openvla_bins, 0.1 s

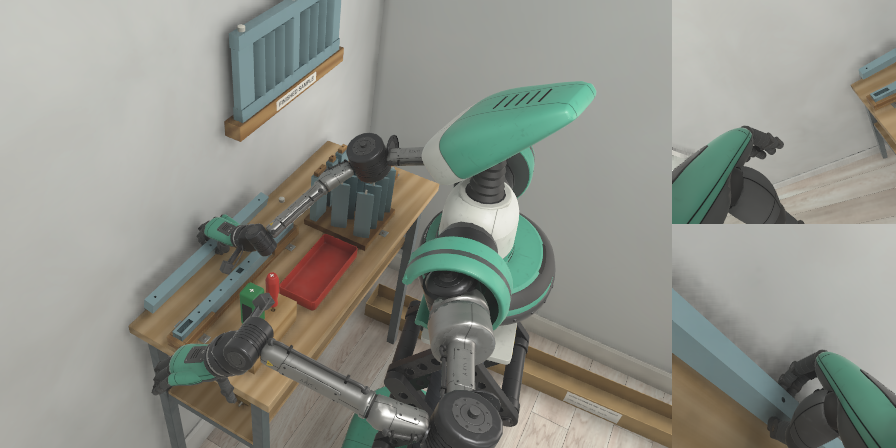R -327 57 1705, -31 39 87, -77 -64 2, 24, tips 15 27 124, 23 65 125, 6 66 125, -9 40 59, -21 40 53. L -235 280 1112, -6 73 68, 95 26 -19, 96, tips 15 12 123, 21 -106 124, 4 -106 125, -13 -107 122, -28 -104 102. Base. Camera 1291, 6 -73 -68

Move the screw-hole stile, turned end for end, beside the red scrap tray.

132 117 115 129 124 125 23 128 128 128 128 128 128 128 128 128 128 128 128 128 128 128 128 128 128 128 128 128 255 128 128 128 128 128 128 128 128 128 128 128 128 128 128 128 128 128 128
